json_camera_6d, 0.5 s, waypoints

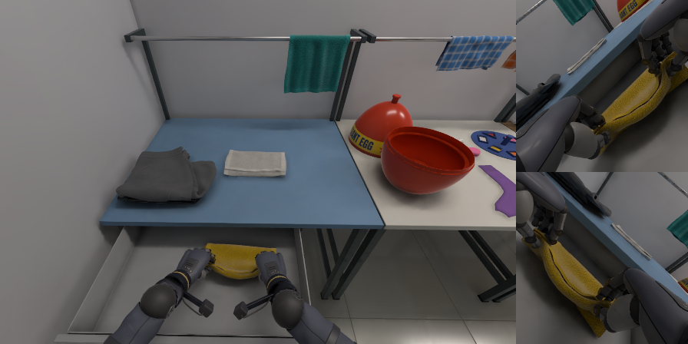R 13 305 692, -7 50 86, -23 -85 48, 2, tips 16 42 122, 21 59 126, 3 59 126, -13 53 122, -28 55 109. L -154 300 697, 10 51 86, -29 84 -46, 2, tips 17 -44 122, 20 -62 126, 3 -60 126, -13 -54 122, -28 -55 109. Base. Head 0 42. Camera 1393, 0 -74 -67
{"right": {"position": [0.013, 0.305, 0.692], "rotation": [-0.971, 0.162, -0.177, -0.228, -0.850, 0.475], "gripper": 0.002, "thumb": [0.016, 0.042, 0.122], "index": [0.021, 0.059, 0.126], "middle": [0.003, 0.059, 0.126], "ring": [-0.013, 0.053, 0.122], "little": [-0.028, 0.055, 0.109]}, "left": {"position": [-0.154, 0.300, 0.697], "rotation": [0.951, 0.207, -0.231, -0.294, 0.836, -0.463], "gripper": 0.002, "thumb": [0.017, -0.044, 0.122], "index": [0.020, -0.062, 0.126], "middle": [0.003, -0.060, 0.126], "ring": [-0.013, -0.054, 0.122], "little": [-0.028, -0.055, 0.109]}, "base": [0.000, 0.000, 0.000], "head": [0.000, 0.734]}

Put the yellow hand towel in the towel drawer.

{"right": {"position": [0.012, 0.341, 0.689], "rotation": [-0.971, 0.161, -0.178, -0.232, -0.823, 0.519], "gripper": 0.000, "thumb": [0.019, 0.069, 0.108], "index": [0.020, 0.038, 0.118], "middle": [0.004, 0.049, 0.121], "ring": [-0.013, 0.051, 0.122], "little": [-0.028, 0.054, 0.109]}, "left": {"position": [-0.155, 0.337, 0.694], "rotation": [0.951, 0.210, -0.229, -0.300, 0.807, -0.508], "gripper": 0.000, "thumb": [0.020, -0.070, 0.108], "index": [0.020, -0.040, 0.118], "middle": [0.004, -0.050, 0.121], "ring": [-0.013, -0.053, 0.122], "little": [-0.028, -0.055, 0.109]}, "base": [0.000, 0.000, 0.000], "head": [-0.001, 0.734]}
